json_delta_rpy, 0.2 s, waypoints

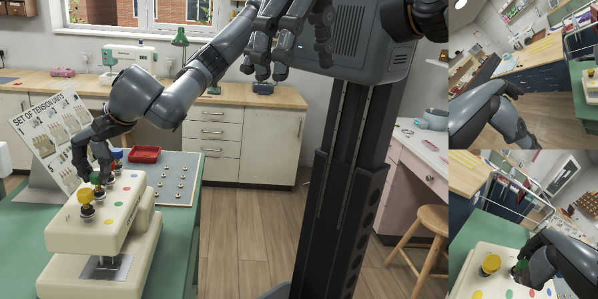R 665 -127 252, 0 1 -100, 43 -90 0, 21, tips 16 25 123, 25 60 124, 6 65 124, -14 43 57. L 549 258 541, 0 0 -100, -100 0 0, 96, tips 17 13 122, 29 -106 123, 6 -107 125, -18 -107 121. Camera 858 514 597, -59 -70 -40, -78 62 6

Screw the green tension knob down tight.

{"right": {"position": {"x": -1.0, "y": -4.6, "z": 0.0}, "rotation": {"roll": 0.0, "pitch": 0.5, "yaw": -17.6}, "thumb": {"thumb_x": 0.5, "thumb_y": -0.7, "thumb_z": 0.0}, "index": {"index_x": 0.0, "index_y": 1.0, "index_z": 0.1}, "middle": {"middle_x": 0.0, "middle_y": 0.9, "middle_z": 0.0}, "ring": {"ring_x": 0.0, "ring_y": -1.1, "ring_z": 0.5}}, "left": {"position": {"x": -0.1, "y": -0.8, "z": -0.1}, "rotation": {"roll": 0.0, "pitch": 0.0, "yaw": -0.2}}}
